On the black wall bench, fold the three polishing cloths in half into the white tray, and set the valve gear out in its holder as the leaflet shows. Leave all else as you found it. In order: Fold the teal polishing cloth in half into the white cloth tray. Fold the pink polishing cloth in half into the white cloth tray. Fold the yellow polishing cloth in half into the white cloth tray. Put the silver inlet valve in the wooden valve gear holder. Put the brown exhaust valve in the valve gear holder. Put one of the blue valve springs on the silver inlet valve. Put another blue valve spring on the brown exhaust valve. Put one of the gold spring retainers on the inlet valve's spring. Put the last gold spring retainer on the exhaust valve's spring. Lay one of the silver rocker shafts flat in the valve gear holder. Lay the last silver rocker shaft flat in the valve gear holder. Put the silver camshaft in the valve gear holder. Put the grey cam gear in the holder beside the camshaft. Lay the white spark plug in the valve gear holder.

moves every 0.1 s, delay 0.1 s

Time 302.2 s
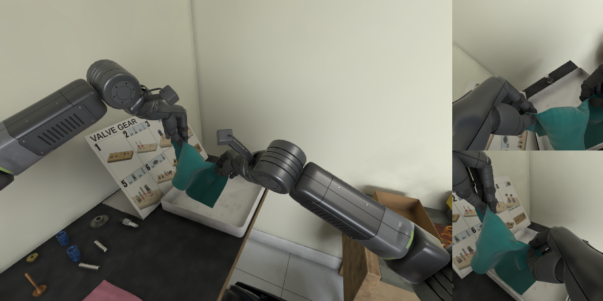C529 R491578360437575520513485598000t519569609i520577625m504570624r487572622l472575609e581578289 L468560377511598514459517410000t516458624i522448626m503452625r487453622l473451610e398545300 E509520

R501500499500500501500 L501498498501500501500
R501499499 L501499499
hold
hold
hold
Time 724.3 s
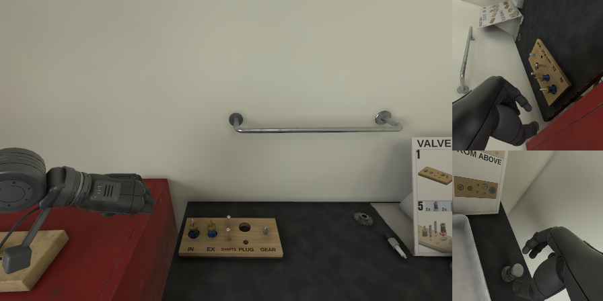C528 R711603290499600500578500562046t515516624i524577625m506577625r490540566l479539559e633566225 L449582337497582557400500495009t515470624i515436626m507456574r490460566l479461560e366559265 E509520

hold
R498497500
R497497500
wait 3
R499499500t500501500
R499501500m500499500
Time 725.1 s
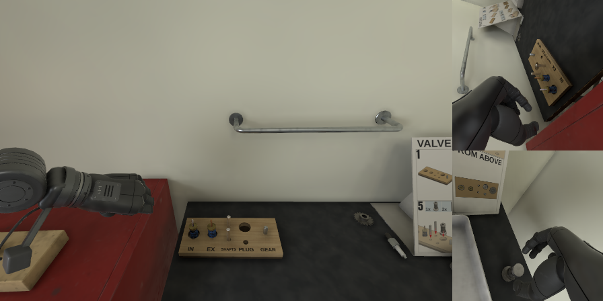C529 R710603290499600500578500562046t515516624i524577625m506577625r490540566l479539559e633566225 L449582337497582557400500495009t515470624i515436626m507456574r490460566l479461560e366559265 E509520

R500503499t500502500i500498500m500497500
R500504499500500499500t500504500m500498500
R500504499t500502500
R499504499
R499505499500501500500t500501500i500498500m500498500
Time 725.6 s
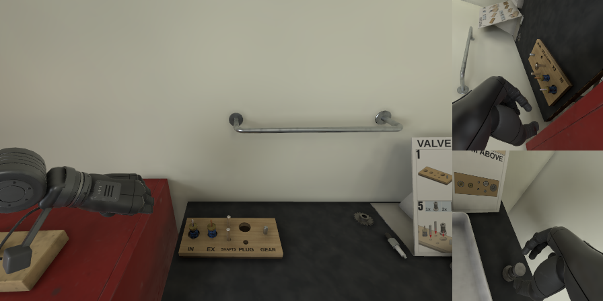C529 R711605290500600500578500562041t515519624i524575625m506575625r490540566l479539559e633567224 L449582337497582557400500495009t515470624i515436626m507456574r490460566l479461560e366559265 E509520

R499505499t500504500
R500505499t500501500
R500504500
R500504500t499500500
R499504500i500499500m501499500e500498498
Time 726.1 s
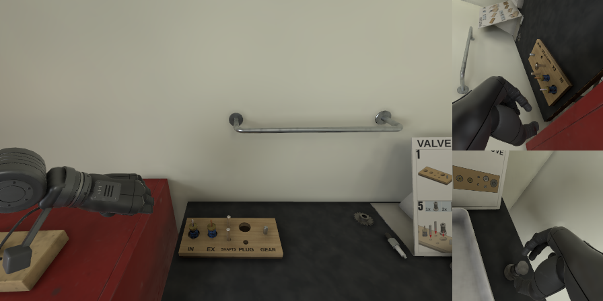C528 R711608289500600500579500561038t515521624i524573625m506573625r490540566l479539559e633568224 L449582337497582557400500495009t515470624i515436626m507456574r490460566l479461560e366559265 E509520

R499504499
R499502499m500499500
Rt501500500
hold
hold
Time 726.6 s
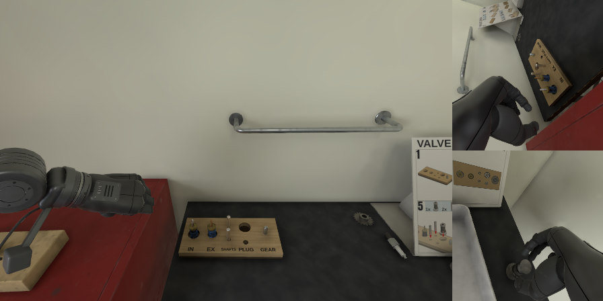C528 R711610289500600500579500561036t515521624i524572625m506572625r490540566l479539559e633568223 L449582337497582557400500495009t515470624i515436626m507456574r490460566l479461560e366559265 E509520

Rt500503500i500497500m500497500
Rt500505500i500495500m500495500
Rt500505500i500495500
Rt500505500i500495500m500495500
Rt500504500i500495500m500495500
Rt500504500i500495500m500495500
Rt499500500i500495500m500495500
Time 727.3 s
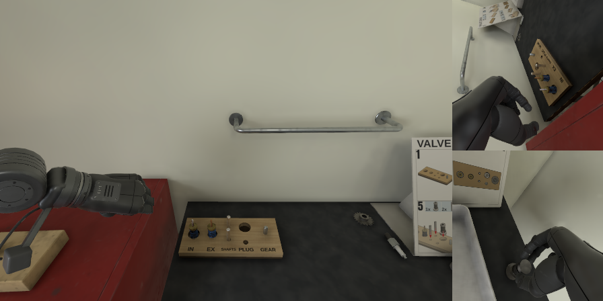C528 R711610289500600500579500561022t515528625i524565625m506565625r490540566l479539559e633568223 L449582337497582557400500495009t515470624i515436626m507456574r490460566l479461560e366559265 E509520

Ri500495500m500495500
Rt500504499i500498499m500499499
Rt501511498i499498499m500498499r500500498l500500499
Rt502516496i499496498m500496498r500500497l501500497
Rt502516495i499494498m500494497
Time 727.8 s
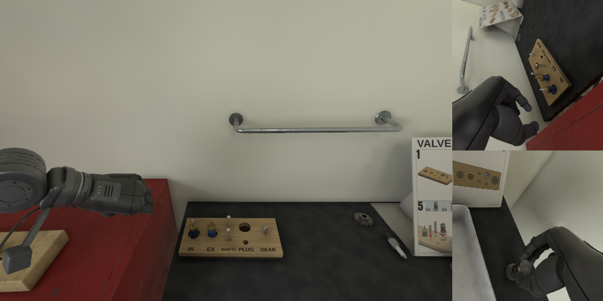C528 R711610289500600500579500561018t515529625i524561625m506562625r490540566l479539559e633568223 L449582337497582557400500495009t515470624i515436626m507456574r490460566l479461560e366559265 E509520

Ri499492498m500493497r500500497l501501497
Rt501514496r500500497
Rr500500497l500500498
Rr500500497l500500498
hold
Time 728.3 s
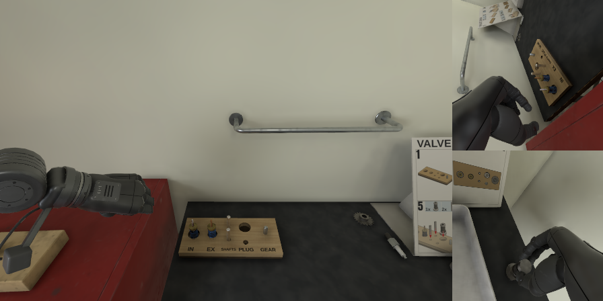C528 R711610289500600500579500561016t516530624i524561626m506562625r490540561l479540555e633568223 L449582337497582557400500495009t515470624i515436626m507456574r490460566l479461560e367559265 E509520

Rt501515496r500501497l500501498
hold
hold
R499496500r499501499l500501499
R499493500
R499489500
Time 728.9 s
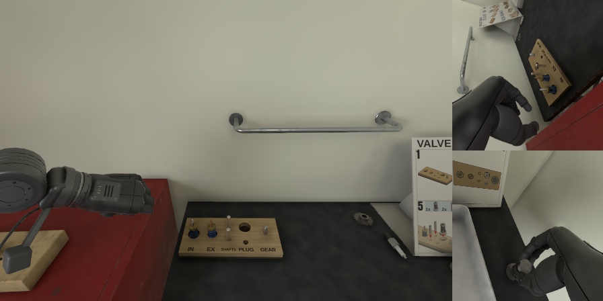C528 R711610289500600500579500561016t516530624i524562626m506562625r490541557l479541552e633568223 L449582337497582557400500495009t515470624i515436626m507456574r490460566l479461560e366559265 E509520

R499486499r500501499l500500499
R499484499
R499484499
R499487500
R499490500
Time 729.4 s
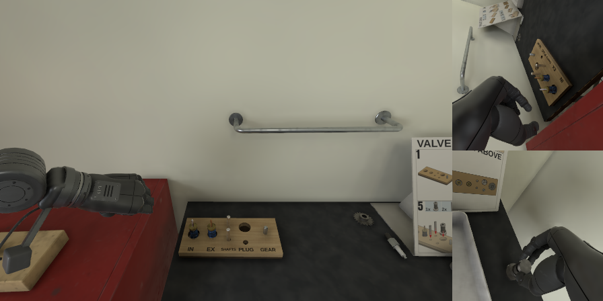C528 R711605289500600500579500561016t516530624i524562626m506562625r490542556l478541551e633566224 L449582337497582557400500495009t515470624i515436626m507456574r490460566l479461560e366559265 E509520

hold
R499496499
hold
hold
hold
R497488500
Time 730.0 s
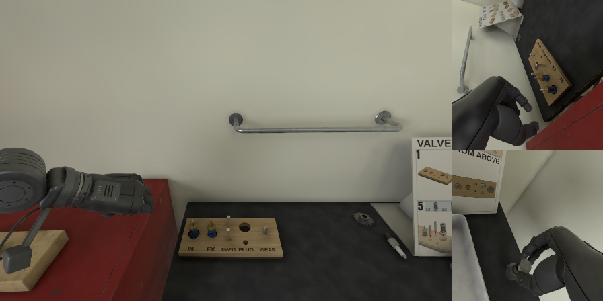C528 R711603289500600500579500561016t516530624i524562626m506562625r490542556l478541551e633566224 L449582337497582557400500495009t515470624i515436626m507456574r490460566l479461560e366559265 E509520

R494477500
R489465500500499500500
R483461500500498500500
R470469502500495500500
R457484504500492499500
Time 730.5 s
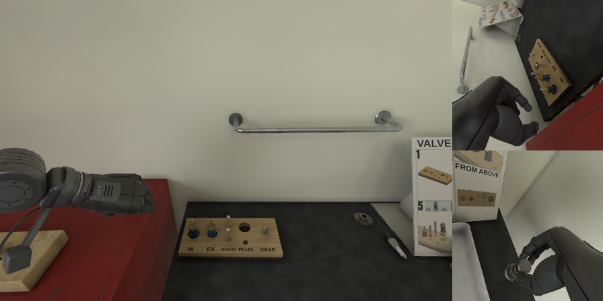C529 R708592290500600500578500562016t516530624i524562626m506562625r490542556l478541551e634563223 L449582337497582557400500495009t515470624i515436626m507456574r490460566l479461560e366559265 E509520

R449494505500490500500
R447497506500490501500
R446497506500490501500
R445498506500490501500
R446497506500490501500
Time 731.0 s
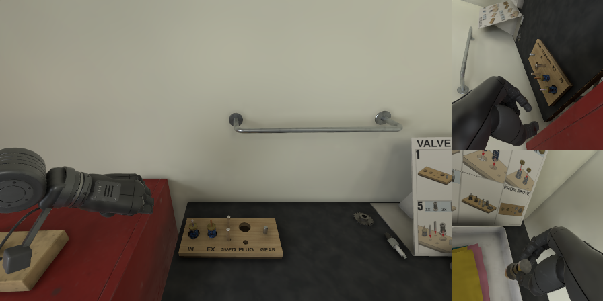C528 R685588293501600500568499573016t516530624i524562626m506562625r490542556l478541551e634556206 L449582337497582557400500495009t515470624i515436626m507456574r490460566l479461560e366559265 E509520

R447497507500490501500
R447497507500490501500
R448497506500490501500e498496491
R447496506500489501500e499499495
R447496507500489500500e500502498
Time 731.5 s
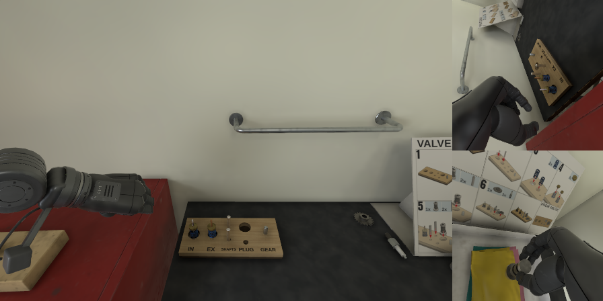C528 R659587296501600500555500584016t516530624i524562626m506562625r490542556l478541551e632551199 L449582337497582557400500495009t515470624i515436626m507456574r490460566l479461560e367559265 E509520

R447496507500490500500
R448497508500490500500
R449498509500490501500
R449498511500490501500
R449498512500491501500
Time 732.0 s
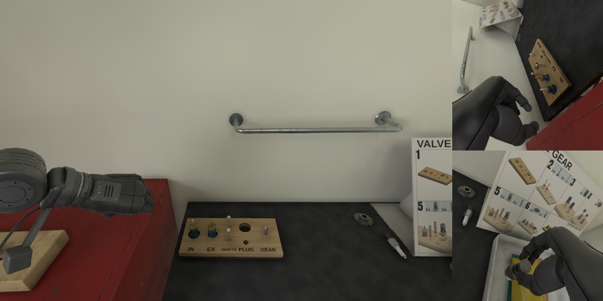C528 R634587300501600500539500592016t516530624i524562626m506562625r490542556l478541551e633552201 L449583337497582557400500495009t515470624i515436626m507456574r490460566l479461560e367559265 E509520

R450498514500491500500
R451499515500491500500
R451499517500491500500
R451500518500491500500
R452500520500491501500
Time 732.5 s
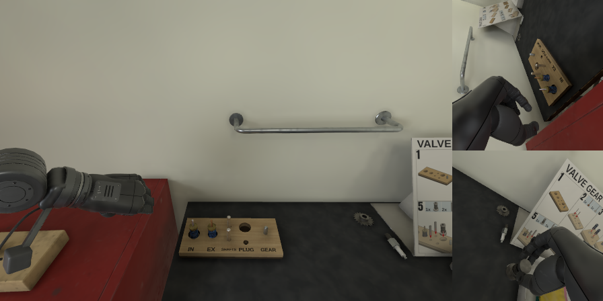C528 R609587307501600500524500597016t516530624i524562626m506562625r490542556l478541551e634562215 L449583337497582557400500495009t515470624i515436626m507456574r490460566l479461560e367559265 E509520

R452500521500491501500t502514496i498491497r500501500
R453501522500491500500e488517548
R453501523500492500500e485513548
R453501523500492500500
R453501522501492500500
